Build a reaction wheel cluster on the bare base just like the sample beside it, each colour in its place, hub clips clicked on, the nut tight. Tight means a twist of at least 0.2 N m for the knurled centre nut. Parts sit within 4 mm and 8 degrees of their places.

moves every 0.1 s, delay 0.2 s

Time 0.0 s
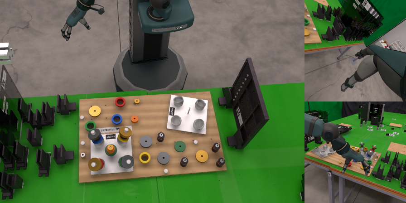C561 R427808508501600499418500442096t515488623i521606624m504606625e518736578

hold
B504500500
B515500500
B530500500
B543500500
B552500500
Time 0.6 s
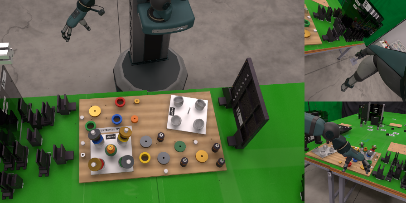C561 R428807504501600499418500443096t515488623i521606624m504606625e519736576

B557500500
B558500499
B554500499
B545500500
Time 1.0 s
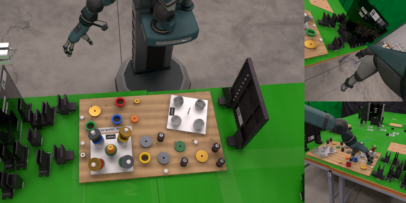C561 R432808485501600499418500442096t515488623i521606624m504606625e524736555

B532500500
B518500500
hold
hold
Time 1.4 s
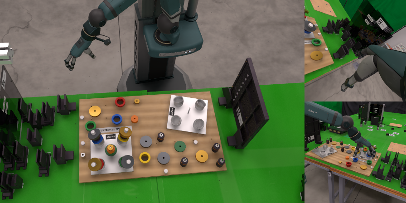C561 R437808465501600500418500443096t515488623i521606624m504606625e528736536

hold
hold
R501503489500498500500t500505501i500495501m500494500
R502507478500496500500t500512501i500488501m500488500
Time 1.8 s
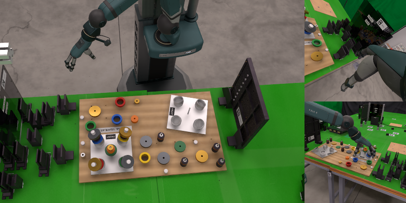C561 R437808464501600499418500443096t515488623i521606624m504606625e528736535

R504510465500494500500i500486501m500488500
R505513457500492500500t500513500i500489500m500488500
R506514451499492501500t500512500i500489500m500488500
R507515449499492501500t500513500i500489500m500488500
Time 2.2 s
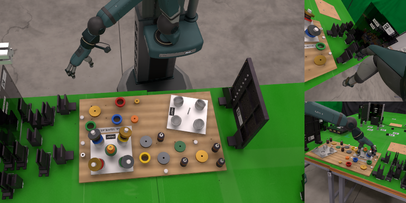C561 R438811453501600500422500437079t515499624i521593626m504595625e525737531

R507514450500492500500t500513500i500489500m500488500
R507514449500492500500t500512500i500489500m500488500
R507515449499493501500t500510500i500489500m500488500
R507515449499493501500t500507500i500494500m500495500
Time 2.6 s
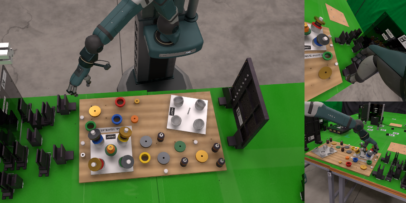C561 R439817432501600500431501428051t515514624i521580626m504580625e516741519

R507514449499494500500t500502500i500496500m500496500
R507514449499494500500t500502500
R507514450499494501500t500503499i500495499m500497499
R507515450499494501500t500502500i500499500m500499500
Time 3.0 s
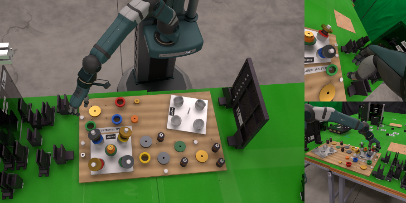C561 R440824410501600500438501421035t515522624i521571626m504572625e509749505

R507515449499495500500t500501500
R507515449499495500500
R506518452499495501500
R506522456498496501500
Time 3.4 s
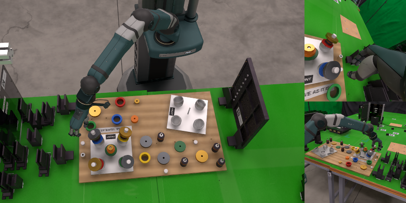C561 R442830389500600500445500416031t515524624i521570626m504570625e503761490

R504526467499497501500
R502529479
R501524489
R501517495499500500500
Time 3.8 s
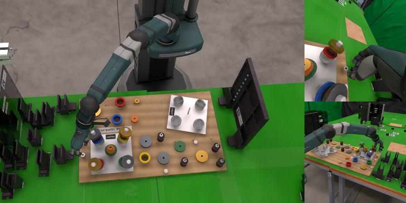C561 R443840373500600500450500413031t515523624i521570626m504570625e500779477

R501508499
hold
hold
hold
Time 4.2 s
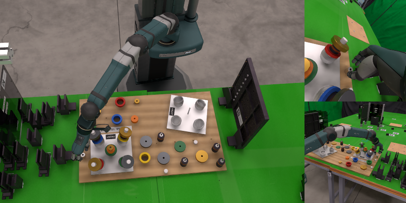C561 R444846371500600499450499413031t515523624i521570626m504570625e499784474

hold
R500507501
R500514503
R499515502
R499510501
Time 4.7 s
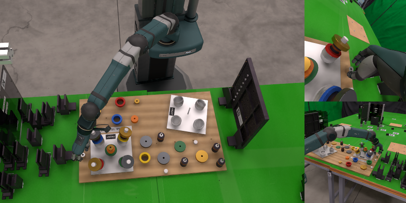C561 R444848371500600499450499413031t515523624i521570626m504570625e499784474

R500506500
hold
hold
hold
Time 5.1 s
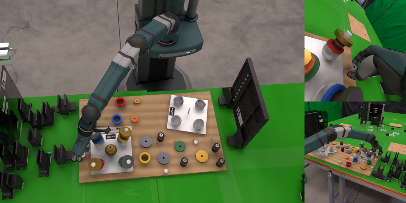C561 R443852371499600499450499413031t515523624i521570626m504570625e499785474

Rt500504500i500494500m500495500
hold
Rt500504500i500494500m500495500
Rt500504500i500494500m500495500
Rt500504500i500494500m500495500
Rt500504500i500494500m500495500
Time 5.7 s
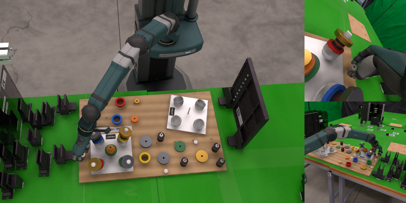C561 R443852371499600499450499413023t515527624i521564626m504566625e499785474

Rt500504500i500493500m500495500
Rt500504500i500493500m500495500
Rt500501500i500497499m500499500
Rt500505499i500496498m500499499
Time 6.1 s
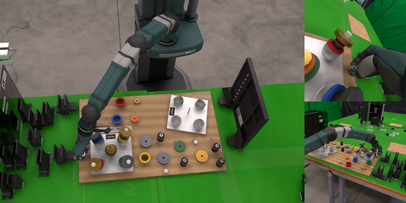C561 R443852371499600499450499413014t515531624i521558626m504560626e499785474

Rt501510497i499495497m500498498
Rt501512496i499493497m500497498
R500497500
R500492500t501511497i500492498m500495499
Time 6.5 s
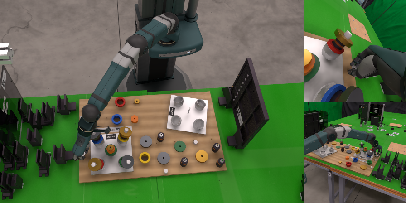C561 R443852371499600499450499413012t515531625i521556626m504559625e499785474

R500484500
R500477500i500494498m501494498
R500479501
R500488500
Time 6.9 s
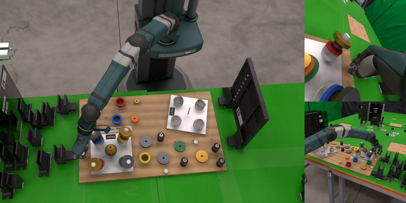C561 R443849371499600499450499413008t516533624i522554625m504560626e499784474

hold
hold
hold
R500488500
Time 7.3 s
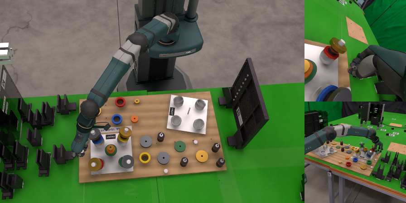C561 R443843371499600499450499413008t516533624i522553625m504560626e499783475

R501475501
R506463504
R513458507500499500500
R525462513500497500500
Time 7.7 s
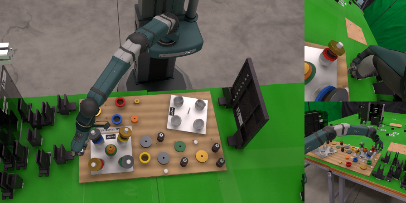C561 R444838371499600499450499413008t516533624i522553625m504560626e499781475

R536473520500496500500
R544484524500496500500i499497499m500493497
R547494524500495500500
R547499524501495500500t500509498i499495499
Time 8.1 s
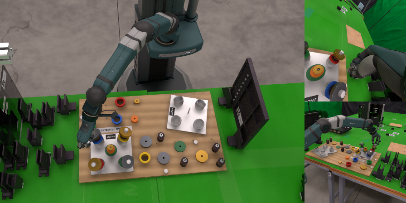C561 R454823376499600499453498412008t516533624i522553625m504560626e506767483

R548499525501494499500
R549499525501494499500
R549500525501494499500
R548500524501493500500
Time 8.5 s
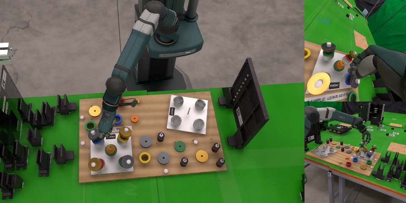C561 R474821386499600498460498408007t516533624i521552625m504559626e517752495

R548499524501493500500
R549499524501493499500
R549499524501492499500
R549499524501491500500t499509497i500497498
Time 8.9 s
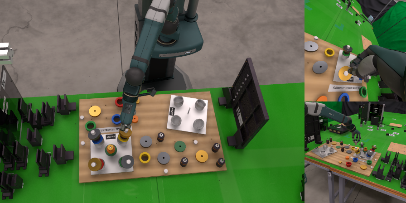C561 R495821397499600498470498405007t516533624i521551625m504559626e526743507

R549500524501491500500
R550500524501491499500
R550499523500491499500
R551499524500490500500
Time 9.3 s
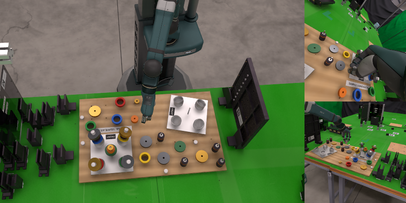C561 R516821407499600499482499402007t516533624i521551624m504559626e533739519

R551499524501489500500
R551499524501489500500
R551499524501488499500
R551499524501488499500
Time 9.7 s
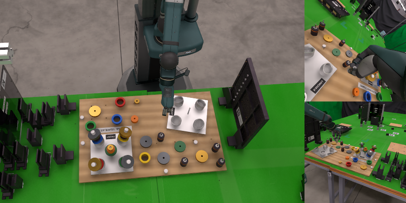C561 R537821417499600498497498400007t516533624i521551624m504559626e537736529

R549501523500488499500
R540510519500490499500t498509497i499498499
R529518513501493499500
R517520506
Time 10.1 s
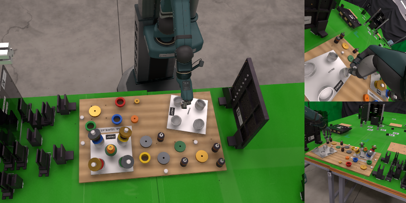C561 R557821427500600498515498401007t516533624i521551624m504559626e538736537

R508516502
R503509500
hold
hold
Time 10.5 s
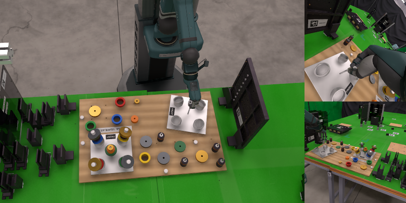C561 R565829430500600499521499402007t515533624i521551624m504559626e538736535

hold
R500500500
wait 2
R501500500499498501500
R501501500499496502500
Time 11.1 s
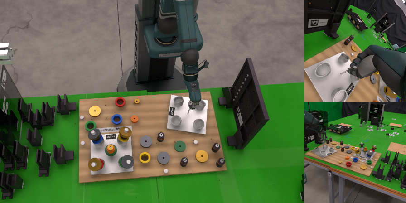C561 R565829430500600499521499402007t515533624i521551624m504560626e539736534

R501501500499496503500
R501501500499496503500
R501501500499496502500
R501501500499496502500
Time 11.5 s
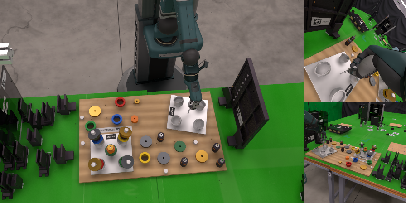C561 R565830430497600498526499403007t515533624i521551624m504560626e539736534

R501501500499496502500
R501501500499496502500
R501501500499496502500
R501501500499496503500i500499500m501492496
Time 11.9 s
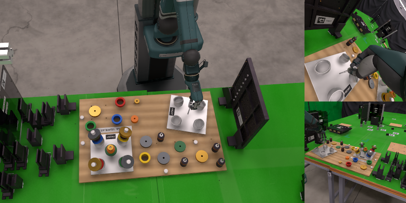C561 R566830430494600496532498405007t515533624i521551624m504560626e539736534

R501501500499496502500
R501501500499496502500
R501501500500497502500t498507498i500499500m500493497
R501501500500498502500t498505499i500501500m500494497
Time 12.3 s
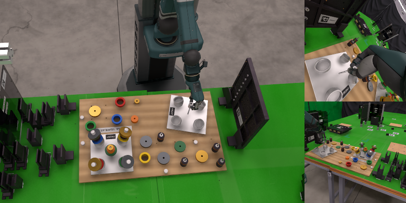C561 R566831430491599494536498407007t515533624i521551624m504560626e539736534

R501502500
R500504500t499506498
R500505500500500500500
R500505500
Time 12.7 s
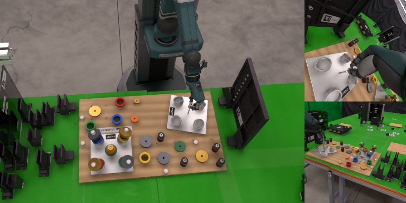C561 R566831430489599494540499408008t514532624i521552624m504559625e539736533

R500506500
R500507500
R500510500
R500512500
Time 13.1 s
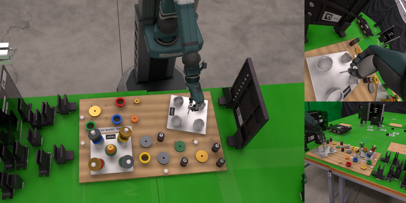C561 R566834430488599494540499408008t514532624i521552624m504560625e539736532

R500516500
R500519500
R500520500
R500519500
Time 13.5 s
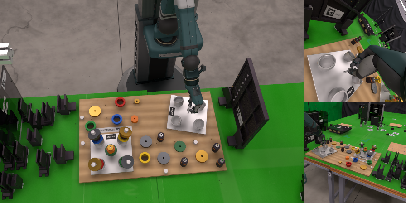C561 R566839430489599494540499408008t514532624i521552624m504560625e540736528

R499516500
R500511500
R500507500
R500505500
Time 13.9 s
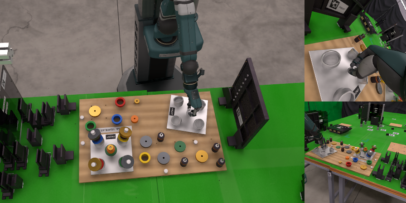C561 R566847430488599494540499408008t514532624i521552624m504560625e541737523

hold
hold
hold
Rt500503499m500497499
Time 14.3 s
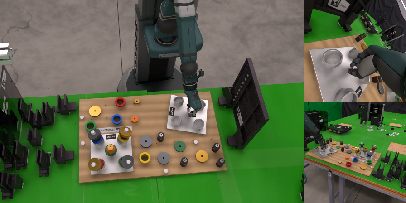C561 R566849430489599494540499408008t514532624i521552624m504560625e542738521

Rt499500500m500499500
Rt500498500i500502500m500502500
Rt500496500i500505500m500504500
Rt500490500i500515500m500510499
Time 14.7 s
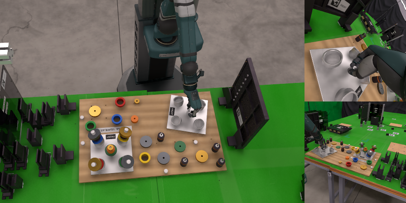C561 R566849430489599494540499408010t514532624i521552624m504560626e542738521

Rt501491500i500516501
Rt501496500i500512501
Rm500502500
hold
